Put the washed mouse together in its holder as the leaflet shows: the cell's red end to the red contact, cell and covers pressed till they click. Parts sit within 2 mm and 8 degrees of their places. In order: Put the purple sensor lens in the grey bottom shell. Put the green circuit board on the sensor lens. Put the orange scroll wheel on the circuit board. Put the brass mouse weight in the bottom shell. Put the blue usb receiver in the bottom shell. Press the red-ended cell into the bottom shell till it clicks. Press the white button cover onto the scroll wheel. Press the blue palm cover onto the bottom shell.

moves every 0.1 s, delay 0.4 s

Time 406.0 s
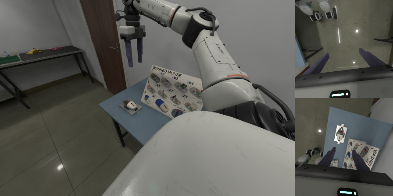C540 R483553393499600501557500582068e543510351 L364535239500600500440500420128e406493183 E448540

L501499501 B473501436
R501500500 B471502431
B471502430
B472502432
B474502437
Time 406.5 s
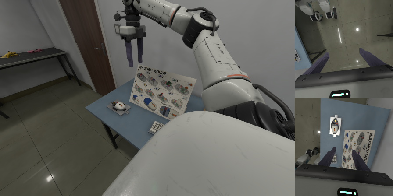C540 R484553393499600501557500582068e547510350 L364535239500600500440500420128e406493185 E448540

B478501446
B483501457
R498500500 B488501471
L498501499 B494500486
R497500499 L499501498
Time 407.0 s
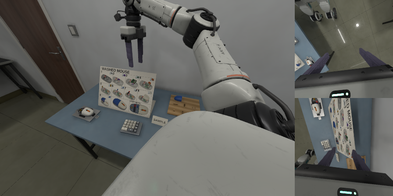C540 R484553393499600500557500582068e546511351 L364534240500600500440500420128e406493185 E448540

L499501499
hold
hold
hold
hold
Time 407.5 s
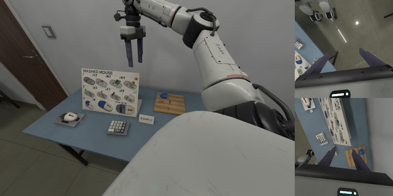C540 R483553393499600501557500582068e542510352 L364535239500600500440500420128e406493183 E448540

hold
R502502500
R506506499500499500500
R516514498500497500500
R527524498500495500500
R540533500500493500500
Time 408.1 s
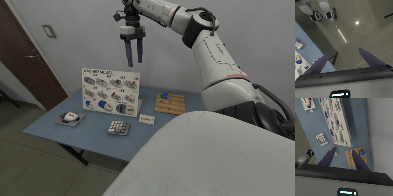C540 R484553393499600501557500582068e543511352 L364535239500600500440500420128e406493183 E448540

R551540503499491500500
R557543510499490500500
R558544517500489500500
R555544526500489499500
R551544534499489499500
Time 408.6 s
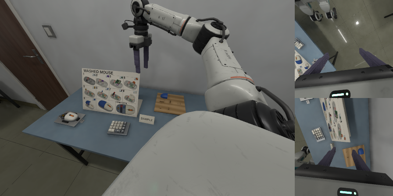C540 R498566393499600501550500587068e562521352 L364535239500600500440500420128e406493183 E448540

R543544539500490499500
R536544540501491499500
R525543535501492499500
R516543527501494500500e482501508
R508542517501497500500
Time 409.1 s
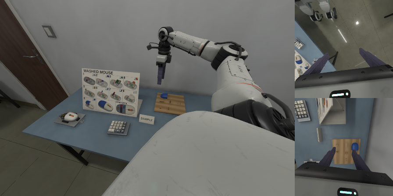C540 R528590406499600499531501595068e575533349 L364535239500600500440500420128e406493183 E448540

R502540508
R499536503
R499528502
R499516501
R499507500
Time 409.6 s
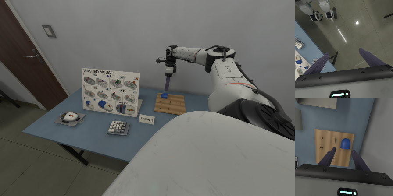C540 R539614420500600499520501598068e567536353 L364535239500600500440500420128e406493183 E448540

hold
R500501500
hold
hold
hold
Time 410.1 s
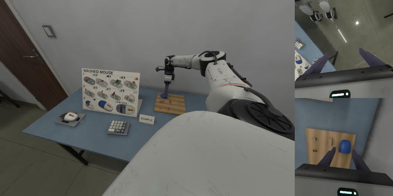C540 R538625421500600500520500598068e566538353 L364535239500600500440500420128e406493183 E448540

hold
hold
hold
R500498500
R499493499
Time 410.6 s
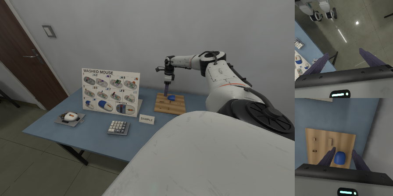C540 R538625421500600500520500598068e566538353 L364535239500600500440500420128e406493183 E448540

R496483495
R491472488500499500500
R484461478
R476454468
R469451458499499500500
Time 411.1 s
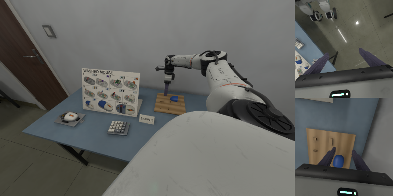C540 R538621420500600500520500598068e567537353 L364535239500600500440500420128e406493183 E448540

R465450451
R463449449499499500500
R462449448
R464450450498498500500e488482504
R467450454
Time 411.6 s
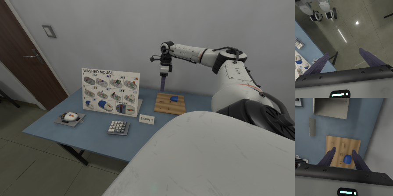C540 R524597401500600501518499598068e578535348 L364535239500600500440500420128e406493183 E448540

R473449463
R480452473
R488459484
R495467492499499500500
R498479497
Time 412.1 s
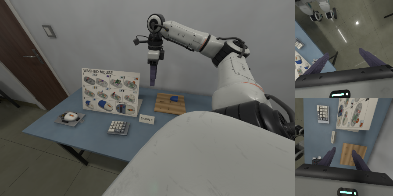C540 R506568376499600501517499599068e572526350 L364535239500600500440500420128e406493183 E448540

R499490499
R500497501
hold
hold
hold
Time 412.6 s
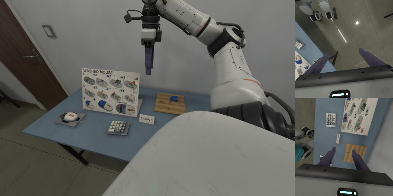C540 R503553372500600500516500599068e567519350 L364534239500600500440500420128e406493183 E448540

hold
B500500499
B496500489
B490500475
L502499501 B486500465
R503500499 B488500468
R501500500 B494500483
R497500500 L497501499
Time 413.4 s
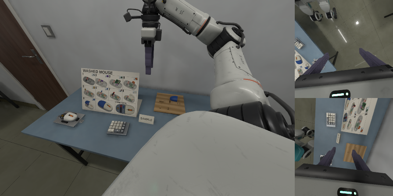C540 R503553372500600500516500599068e569519349 L364535239500600500440500420128e407493184 E448540

hold
hold
hold
L501500500
hold
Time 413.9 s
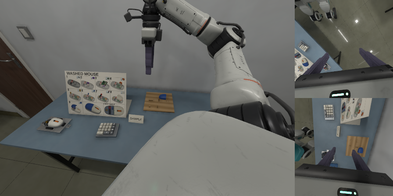C540 R503553372499600500516500599068e567519350 L364534239500600500440500420128e406493183 E448540

hold
hold
R501502502
R503506505
R507515514
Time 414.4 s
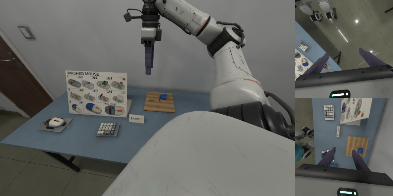C540 R503553372500600500516500599068e567519350 L364534239500600500440500420128e406493183 E448540

R512524524
R518533537500499500500
R522540547
R525543553500498500500
R527544555
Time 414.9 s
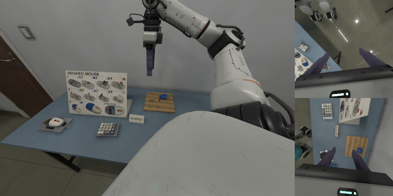C540 R506559378500600500516500599068e569523351 L364534239500600500440500420128e406493183 E448540

R527544555501499500500
R525544552502499500500e487501505
R520543543502499500500e484502506
R514542533502499500500
R509544520
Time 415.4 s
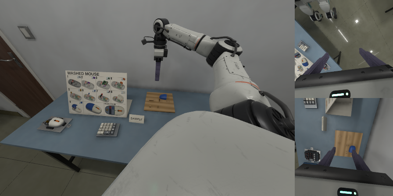C540 R519582406500600498513502599068e568529352 L364534239500600500440500420128e406493183 E448540

R504544511
R500543505
R499541502
R499535500
R500527500
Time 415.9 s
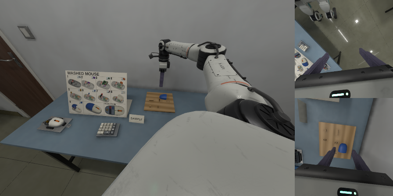C540 R527607421500600499512501599068e560533355 L364534239500600500440500420128e406493183 E448540

R500517500
R499508500
hold
hold
R500500500
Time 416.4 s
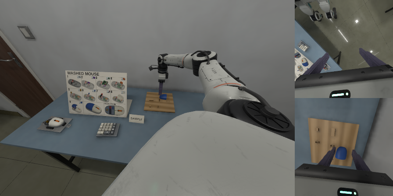C540 R527624421500600500512500599068e558539355 L364534239500600500440500420128e406493183 E448540

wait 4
R505501498
R511501496500501500500
R517500494500503500500
R520500493500504500500
R514500495
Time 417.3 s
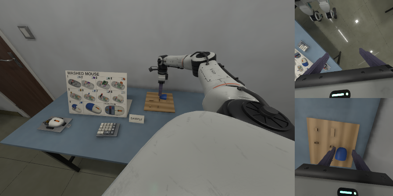C540 R527625421500600500512500599068e559539355 L364534239500600500440500420128e406493183 E448540

R506499498
hold
hold
R500501500
hold
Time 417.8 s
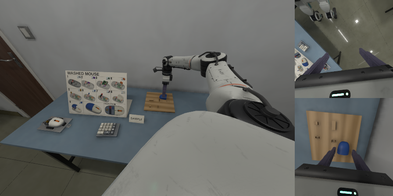C540 R534625419500600500516500599068e567539353 L364534239500600500440500420128e406493183 E448540

hold
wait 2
R500508499
R499516499
R500519500
R500517500
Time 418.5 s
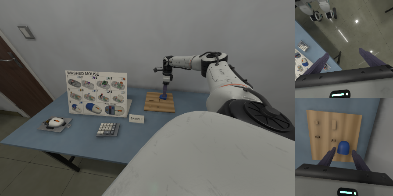C540 R535625419500600500516500599068e567539353 L364534239500600500440500420128e406493183 E448540

R500512500
R500507500
R500503500
hold
hold
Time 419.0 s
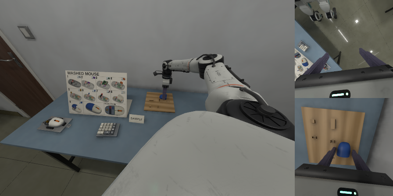C540 R534633418500600500516500599068e564541354 L364534239500600500440500420128e406493183 E448540

R500500500500500500485
hold
hold
hold
hold
hold
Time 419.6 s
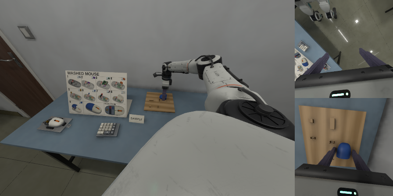C540 R534634418500600500516500599064e564542354 L364534239500600500440500420128e406493183 E448540

hold
R500500500500500500496
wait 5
R500496500
R500491500
R500480500
R499471499
R497471496500501500500
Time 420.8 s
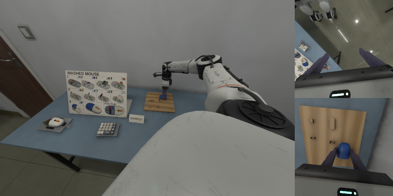C540 R534634418500600500516500599055e564542354 L364534239500600500440500420128e406493183 E448540

R493477491500502500500
R485487482499503500500e509494496
R478496473499505500500e508495495
R471500463500507500500
R467500455500508500500
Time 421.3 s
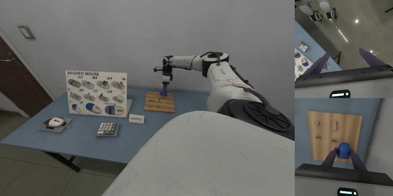C540 R533622417500600501517499599055e570538352 L364534239500600500440500420128e406493183 E448540

R467499451499508500500
R467500449499509501500
R470501447499509501500
R472501445499509500500
R473500444498509500500
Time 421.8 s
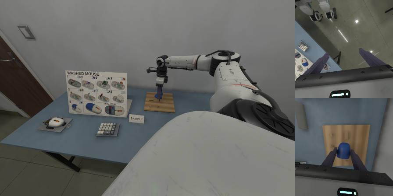C540 R519619398500600501528499596055e575537349 L364534239500600500440500420128e406493183 E448540

R475500444498508500500
R479500446499508500500e490496504
R482500450499508501500e489494504
R487500460499506501500
R491501471499504500500
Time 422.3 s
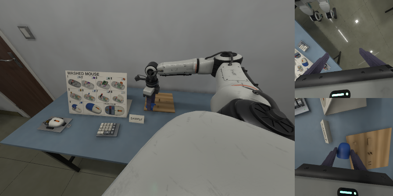C540 R504619368500600501544499590055e574538350 L364534239500600500440500420128e406493183 E448540

R495501483499503500500
R498500492
R499500497
hold
hold
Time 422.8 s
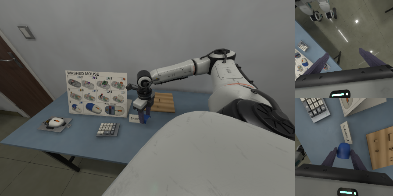C540 R496619347500600501554499584055e569536352 L364534239500600500440500420128e406493183 E448540

hold
B501500503
B505500511
B509500523
R499500500 B514500534
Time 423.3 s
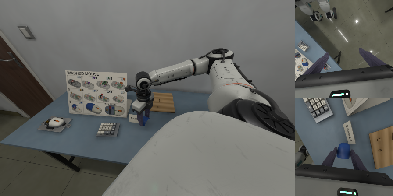C540 R496619345500600500554500584055e569536352 L364534239500600500440500420128e406493183 E448540

L499501499 B519501545
R499500500 B523501555
R498500500 B526502563
L499500499 B528502568
B529502573
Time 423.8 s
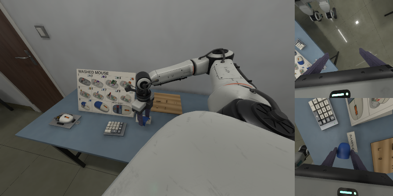C540 R496619345500600500554500584055e569536352 L364534239500600500440500420128e406493183 E448540

L500500499 B530502576
B531502576
B531502574
B529502571
B527502567
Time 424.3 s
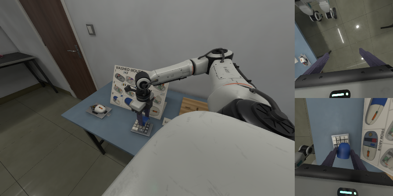C540 R495619345500600500554500584055e568536352 L364534239500600500440500420128e406493182 E448540

B524501560
B521501551
B517501541
B513501531
L500500500 B508500520
